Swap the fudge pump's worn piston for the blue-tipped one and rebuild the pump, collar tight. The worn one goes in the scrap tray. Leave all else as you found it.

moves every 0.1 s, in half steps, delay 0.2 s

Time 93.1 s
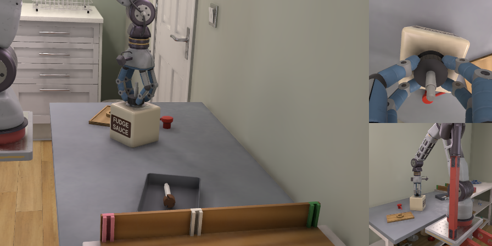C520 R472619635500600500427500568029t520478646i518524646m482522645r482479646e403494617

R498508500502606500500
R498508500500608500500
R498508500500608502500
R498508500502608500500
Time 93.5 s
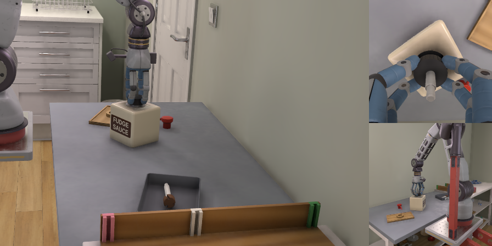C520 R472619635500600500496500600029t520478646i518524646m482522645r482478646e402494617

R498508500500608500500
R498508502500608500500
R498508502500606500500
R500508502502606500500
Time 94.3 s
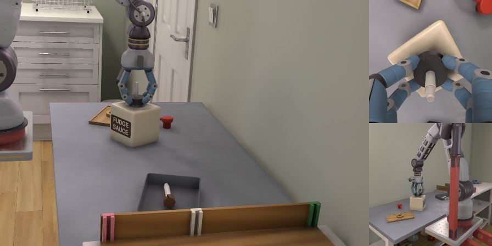C520 R471619635500600500600500505029t520478646i518524646m482522645r482478646e403494617

R502508502500608500500i501470487m501474489r501528488
R502508502500606500500i501470488m501474490r501527489
R502508502500606500500i501470488m501474490r501528489
R502508502500608500500i501470488m502474490r502528489
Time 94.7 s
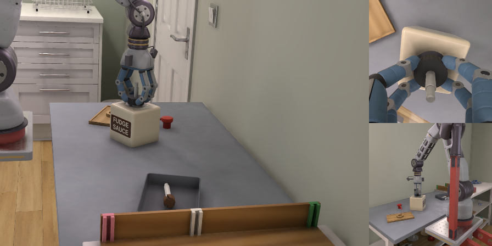C520 R471620635500600500574500433029t520478646i518524646m482522645r482478646e403494617

R502508502500608500500i502470487m502474489r502527488
R502508500500608500500i502470487m502474489r502527488
R502508500500608500500i502470488m502474490r502527489
R502508500500606500500i502470488m502474490r502527489
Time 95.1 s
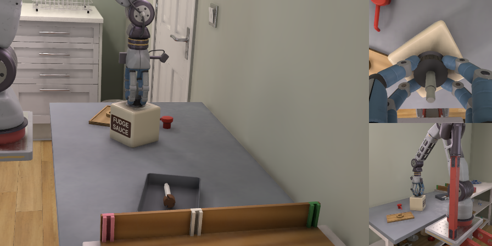C520 R471620635500600500496500400029t520478646i518524646m482522645r482479646e403494617

R502508500500606500500i502470488m502474490r502527489
R502508500500604500500i502470488m502474490r502527489
R502508500500590500500i502470488m502474490r502527489
R502508498502570500500i502470488m502474490r502527489
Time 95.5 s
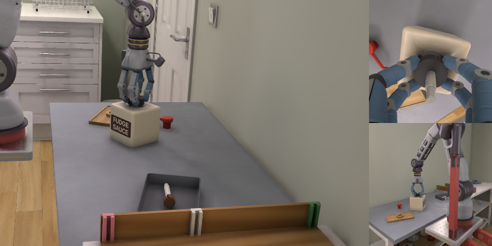C520 R471620635500600500427500431029t520478646i518524646m482522645r482479646e403494617

R500508498502540500500i502470488m502474490r502527489
R500508498500516500500i502470488m502474490r502527489
Ri502470488m502474490r502527489
Ri502470488m502474490r502527489
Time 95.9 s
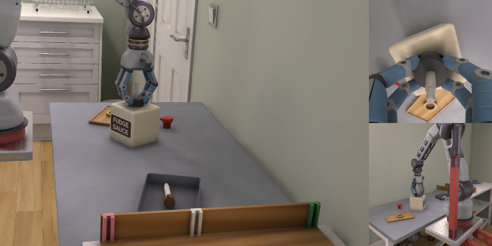C520 R471620635501600500409500459029t520478646i518524646m482522645r482479646e403494617

Rt499515494i502477492m502480493r502521492
R500504498t499505498i501492498m501493498r501507498
R500502498t500499500i500500501m500500501r500500501
Ri500501500m500501500r500499500
hold
R500498498t500500499i500500499m500500499
R500494500500496500500t500498500i500502500m500502500r500499500
R500494500500474500500t499493500i500507500m500507500r500494500
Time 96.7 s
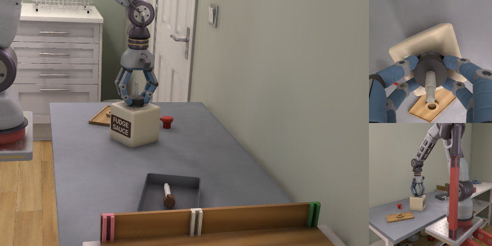C520 R471619635500600500409500459034t520476646i518526646m482524646r482475646e402494617

R500496500500446500500t499490500i500508500m500510500r500491499
R500498500500418500500t499493501i500505500m500508501r500493500
R500498500500400500500t499498500m500503500
R500498500500392500500
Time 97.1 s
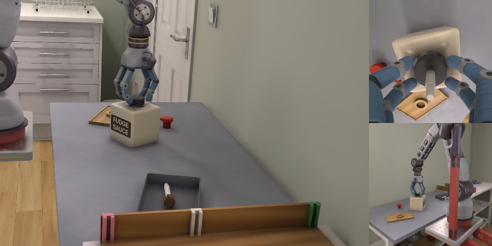C520 R471619635500600500430500429050t519467646i518533646m482533646r482468646e402494617

R500500500500390500500t500501500m500499500
R500500500500390500500
R500498500500392500500
R500498500500392500500
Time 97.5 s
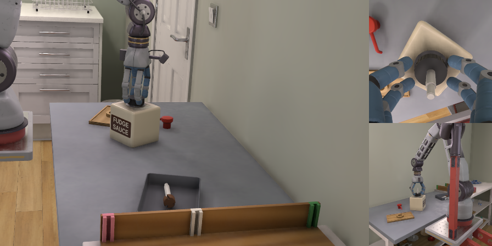C520 R471618635500600500502500400050t518467646i518533646m482533646r482467646e402494617

R500500500500390500500
R502500500500390498500
R502498500500390498500
R500498500500390500500
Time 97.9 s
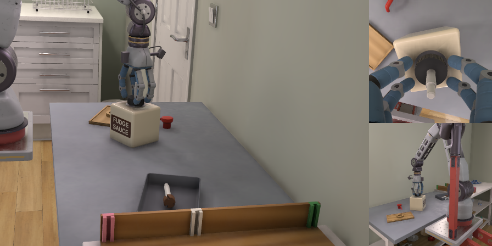C520 R472618635500600500580500440049t518467646i518533646m482533646r482467646e402494617

R500500500500390500500
R500500500500390500500
R500498500500394500500
R500498500500408500500
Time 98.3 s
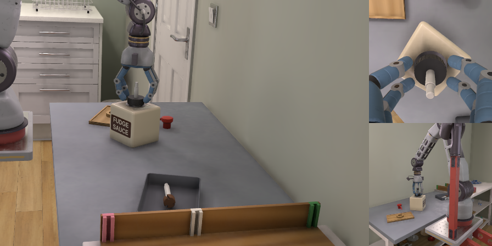C520 R471618635500600500599500516049t518467646i518533646m482533646r482467646e402493617

R500500500500430500500
R500500500500460500500
hold
hold
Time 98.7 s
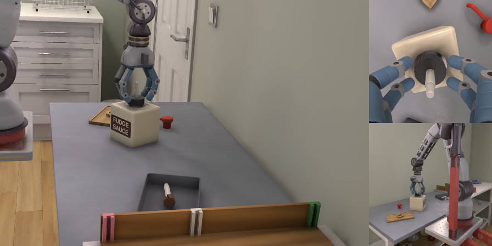C520 R471618635500600500583500555049t518467646i518533646m482533646r482467646e402493617

hold
R500500498t500503500i500497500m500497500r500503500
R500498496500502500500t500505500i500495500m500495500r500505500
Rt500505500
R500500500500498500500t500505500i500495500m500496500r500505500
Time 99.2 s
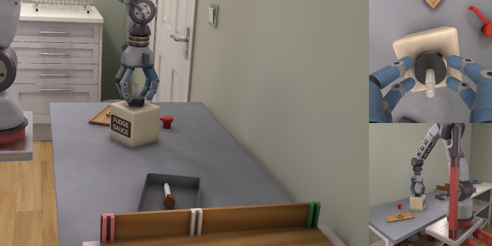C520 R471617635500600500583500555043t518471646i518530646m482530646r482470646e401493617

Rt500505500i500495500m500496500r500505500
Rt500505500m500496500r500505500
Rt500500501i500499500m500496500r500505500
Rt500499500i500501500m500501500r500505500
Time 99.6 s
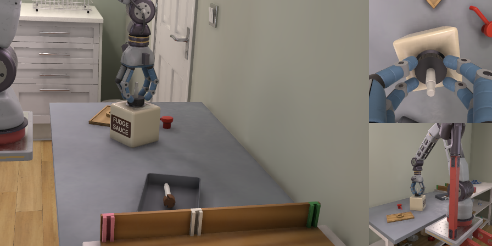C520 R471618635500600500583500556035t518475647i518526647m482526646r482475646e401493617

Rt500502499i500499500m500499500r500501500
Rt500516495i500480494m500481494r500518494
Rt500526490i500465485m500466485r500533485
Rt500526488i500464483m500464483r500535482
Rt499526488i500465483m500466483r500534482
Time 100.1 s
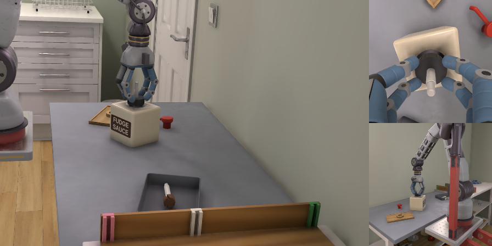C520 R471617635500600500583500556028t519478646i518523646m482522645r482480646e401493617

Ri500464482m500465482r500535481
R500510500t499523489i500463481m500463481r500536480
R500514500498506498500t499524488i500462480m500462480r500537479
R500516500498526498500i500461479m500462479r500538478
R500516500500552500500t499525487i500460478m500461478r500539477
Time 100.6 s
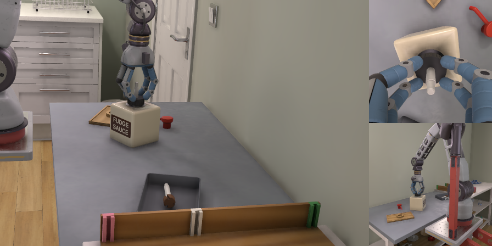C520 R471617635500600500583500556024t519482644i518522646m482521645r482480646e401493617

R500516500500578500500t499526487i500459477m500460477r500540476
R500516500500594500500t499527486i500458476m500459476r500541475
R502516500500588500500i500457475m500458475r500542474
R502516500500572500500t499528485i500456474m500457474r500543473
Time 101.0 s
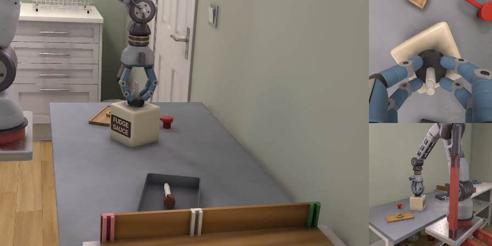C520 R471617635500600500600500507024t519482644i518522646m482521645r482480646e401493617

R502522500498556500500t499529484i500455473m500456473r500544472
R502530500498546500500
R502538500500542500500
R502544500500542500500
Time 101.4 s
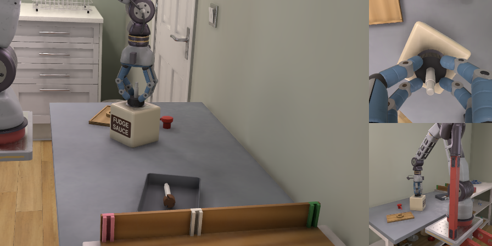C520 R471617635500600500595500468024t520482644i518522646m482521645r482480646e401493617

R502544500498542500500
R502544500498540502500
R502544500500540502500
R502544500500538502500
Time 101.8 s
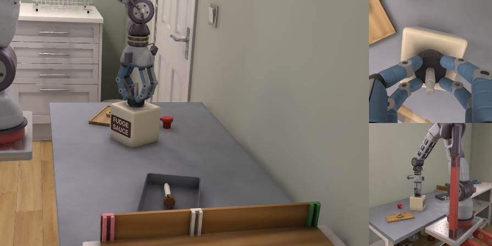C520 R471617635501600500581500441024t520482644i518522645m482521645r482479645e401493617

R502544500498526502500
hold
hold
hold
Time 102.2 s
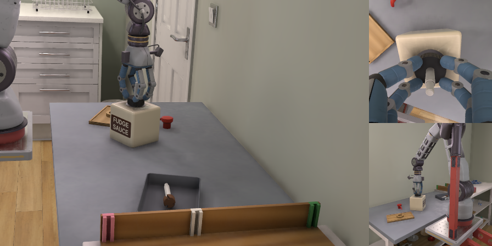C520 R471617635500600500567500425024t520482644i518522645m482521645r482479645e401493617

R502544500500518502500
R502544500500534502500
R502544500498542502500
R502544500498540502500
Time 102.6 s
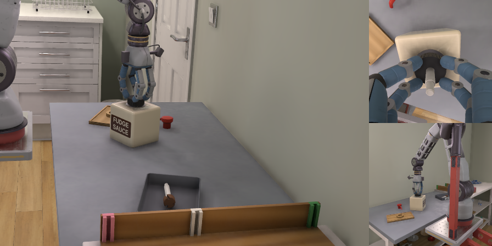C520 R471617635500600501560500420024t520482644i518522645m482521645r482479645e401493617

R502544500500526502500
hold
hold
R502544500500522502500
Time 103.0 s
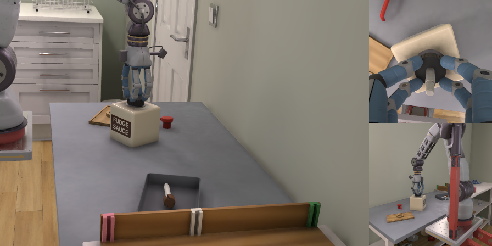C520 R471617635501600500543500410024t520482644i518522645m482521645r482479645e401493617

R502544500500536502500
R502544498500530502500
hold
hold
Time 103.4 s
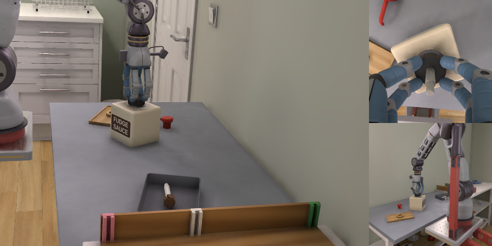C520 R472617635501600501534500406024t519482644i518522645m482521645r482479645e401493617

R498534498t499529485i500457474m500457474r500544473
R498522498t499519492i500468485m500469485r500532484
R498512498t499496501i500495498m500496499r500504498
R498504498t499480502i500517501m500518501r500482501
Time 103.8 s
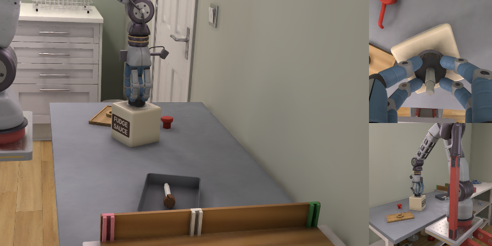C520 R472617635501600501532500405024t519481644i518522645m482521645r482479646e401493617

R496502498t499476502i500521501m500522501r500478501
Rt500476502i500524501m500522501r500477501
Rt500492501i500510501m500509501r500491500
R502498500t500500501i500501500m500502500r500499500
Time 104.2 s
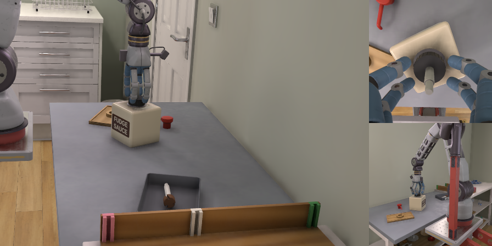C520 R471618635500600500528500404066t518458646i518540646m482540646r482460647e401493617

R502486500t500504500m500499500
R500472500
R500462502500490500500
R502460504500478500500
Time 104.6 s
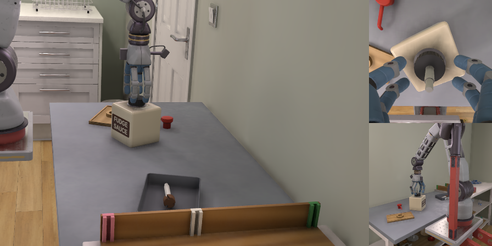C520 R472614635500600500528500404067t518459647i518542646m482542647r482458647e399493616

R509460509500470500500
R515462515500466500500
R522472524500462502500
R526480528500462500500
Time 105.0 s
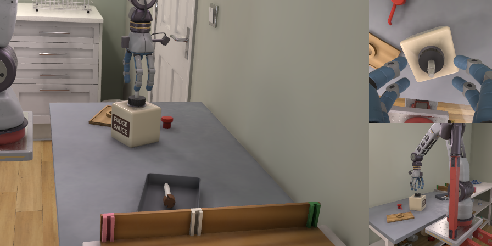C520 R473606637500600500546500411066t518459647i518541646m482542647r482458647e396492616

R530490532500462500500
R530492534500462500500
R532500534500462500500
R532502532500464500500
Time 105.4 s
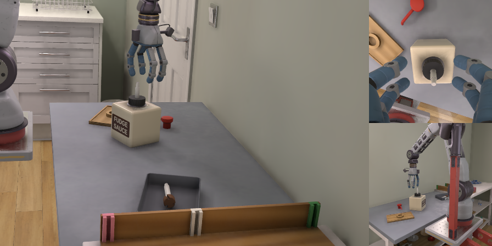C520 R480603644500600500572500431066t518459647i518541646m482542647r482458647e400493618

R530506532500464500500
R530508532500462500500
R530512532500462500500
R530516532500462498500
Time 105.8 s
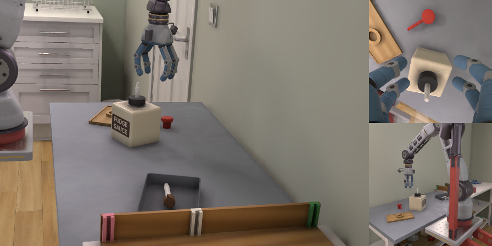C520 R486604650500600500587500450066t518459647i518541646m482542647r482458647e408496622

R528520530500464498500
R526524528500464500500
R524530526500462500500
R522532524502462500500
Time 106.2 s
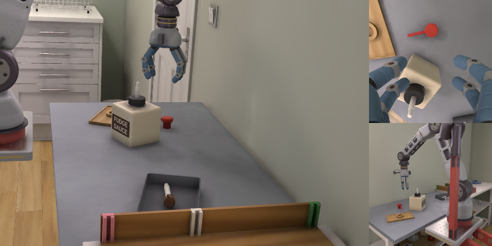C520 R492609658500600499598500479066t518459647i518541646m482542647r482458647e415499626

R519536519502462500500
R515540517500464500500
R513542515500464498500
R509542511500462498500
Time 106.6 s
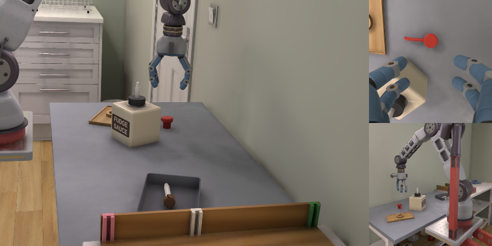C520 R496615661500600500600500504066t518459647i518541646m482542647r482458647e422503630

R506544506500462500500
R506546506500464500500
R504546504500464500500
R502544502500462500500
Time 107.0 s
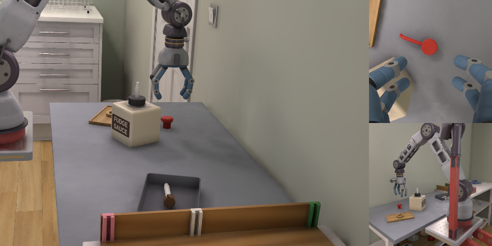C520 R497626663500600500594500534066t518459647i518541646m482542647r482458647e427506633

R500542500500464500500
R500540500500468500500
R500530500500476500500
R500520500500484500500
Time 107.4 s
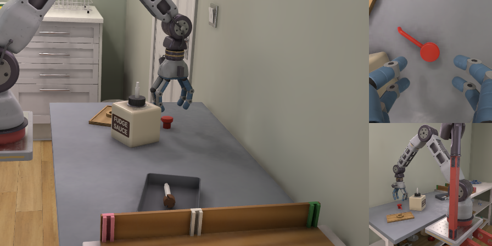C520 R497634664500600500584500555066t518459647i518541646m482542647r482458647e432509635

hold
R500502500
hold
hold
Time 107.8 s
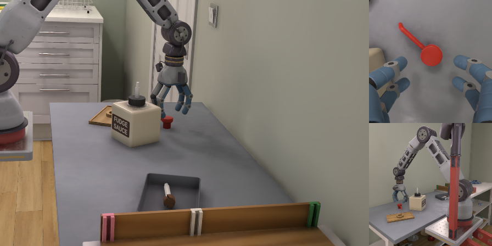C520 R497637664500600500579500561066t518459647i518541646m482542647r482458647e433510635

R502508500t500503500i500496500m500496500r500503500
R502516500t500507500i500493500m500493500r500507500
R502528500t500510500i500490500m500490500r500510500
R502536500t500511500i500489500m500489500r500511500
R502534500t500511500i500489500m500489500r500512500
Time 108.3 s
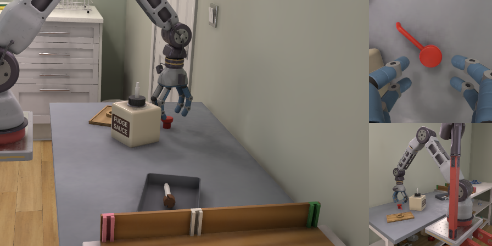C520 R498640664500600500580500561053t518466647i518535646m482536647r482464647e435512636

R502522500t500505500i500489500m500489500r500511500
R500510500t500505500i500495500m500495500r500505500
R500504500t500501500i500499500m500499500
Rt500512496i500486495m500487495r500514495
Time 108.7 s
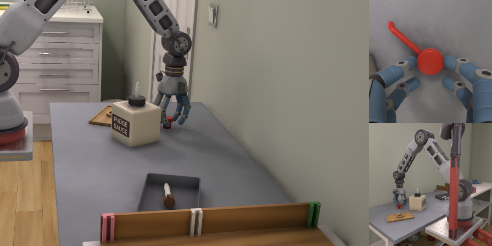C520 R498645664500600500580501561034t518474647i518525647m482524647r482477647e438514637

Rt500521492i500471488m500473489r500527488
R500500500t500527488i500463482m500468484r500533483
R500500500500498498500i500463482m500478488r500522488
Rt500528488i500460481m500482491r500518491
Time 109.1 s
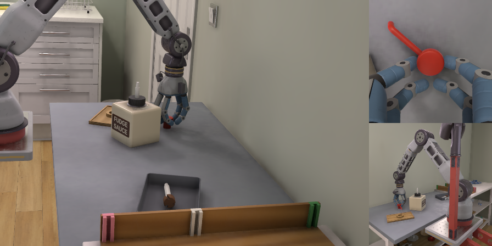C520 R498645664500600500580500561031t518477646i518524646m482506640r482495639e438514637

Rt500528488
R500498500
R500490500
R500480500
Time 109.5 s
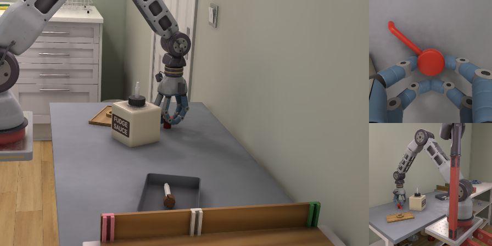C520 R498645664501600500579500561030t518478646i518524646m482506641r482495640e437514637

R500470500
R500470500
R500480500500502502500
hold
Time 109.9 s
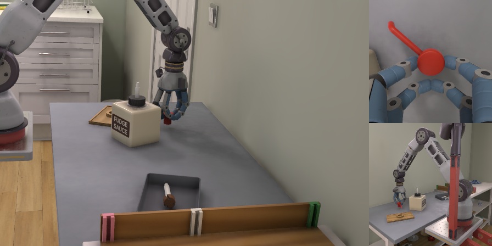C520 R498640664501600500579500561030t518478646i518524646m482506641r482495640e435512636

R500500500
hold
R500498500500498500500t500530486i500457477m500479487r500521487
R500488500500494500500t500531486i500455476m500477486r500522486
R498474498500490500500t500531485i500455475m500477485r500523485
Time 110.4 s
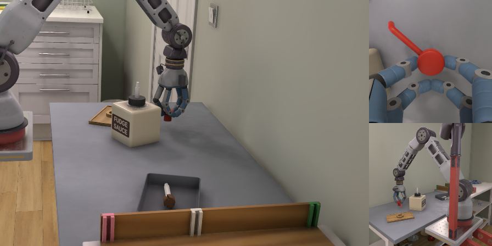C520 R498639664500600500579500561030t518478646i518524646m482506641r482495640e434512636

R496452496500482500500
R493434491500472500500
R487422483500466500500
R480422472500466500500
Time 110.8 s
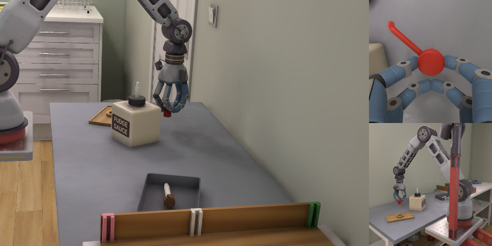C520 R498631663500600500573500569030t518478646i518524646m482506641r482496640e429507633

R473424464500466500500
R469430460500464500500
R463436453500464500500
R460442449500464500500
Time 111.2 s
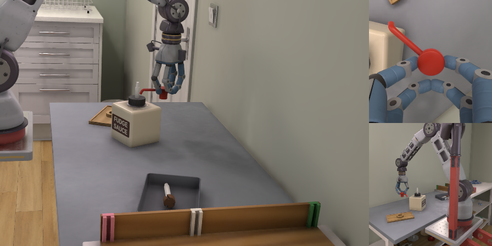C520 R493615657500600500553500585030t518478646i518524646m482506641r482496640e417500626

R458446443500464502500
R458450443500464502500
R456456443498466500500
R460464449498470500500
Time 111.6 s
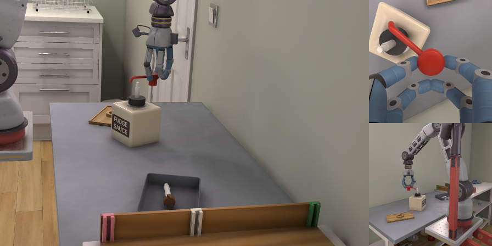C520 R484603645500600501528499596030t518478646i518524646m482506641r482496640e403494619

R471480462500478500500
R482496477500486502500
R493502489498492502500
hold
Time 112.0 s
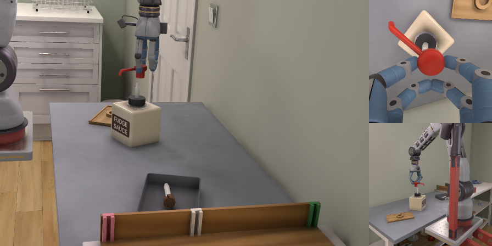C520 R477596636501600501509499600030t518478646i518524646m482506641r482496640e394492615

R500500500
hold
R500502500
R500510500
R502518498
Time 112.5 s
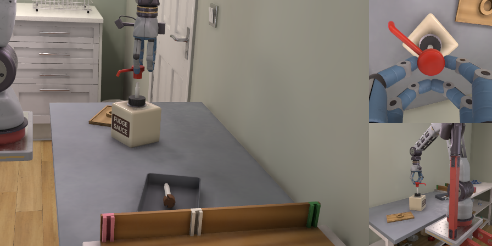C520 R476597635500600500506500600030t518478646i518524646m482506641r482496640e394492615

R502520498
R502518500
R500520500
R500524500
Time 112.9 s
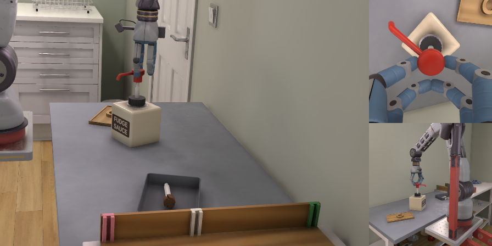C520 R477600635500600500506500600030t518478646i518524646m482506641r482496640e396492615

R500528500
R500528500
R498520500
hold
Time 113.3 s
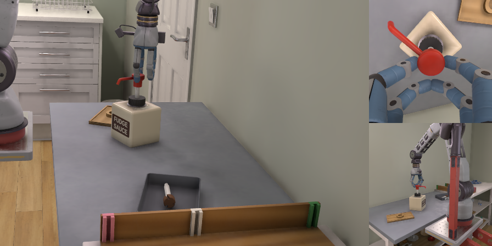C520 R477604635500600500506500600030t518478646i518524646m482506641r482496640e398493616

hold
R500516500500500498500t500517494i500475491m500487493r500512493
R500514500t501500500i500499500m500499500r500501500
R500512500t500499500i500500501m500501500r500499500
R500508500
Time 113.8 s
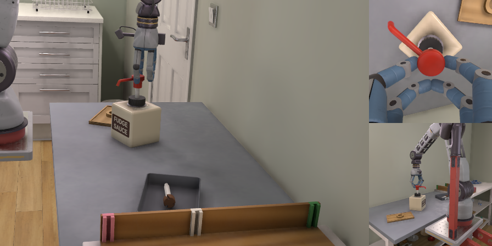C520 R477604635499600500506500600032t519477646i518525646m482506641r482495641e398493616

R500498500t499500500i500499500
R500494500t500499500i500501500m500500499r500500499
R500494500t500495500i500505500m500505501r500495501
R500494500t500490500i500510499m500516503r500483504
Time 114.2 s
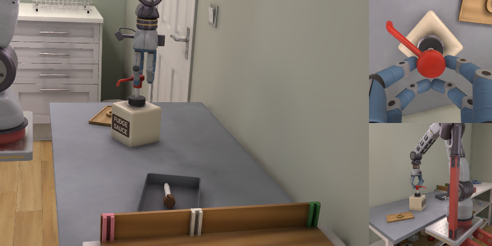C520 R477605635500600500506500600034t518476646i518526647m482508641r482493641e398493616

Rt500487500i500512499m500523504r500476505
Rt500488501i500512500m500523504r500476504
Rt500489500i500511500m500520502r500480502
R500498500t500491500i500510500m500515501r500484501
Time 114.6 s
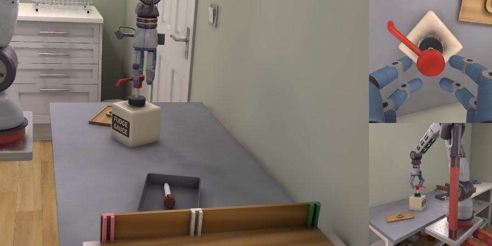C520 R477604635500600500506500600060t518462646i518538646m482529645r482471646e398492616

R500486500t500495500i500505500
R500472500t500499500m500505500
R500452500t500501500i500499500
R500436500i500498500
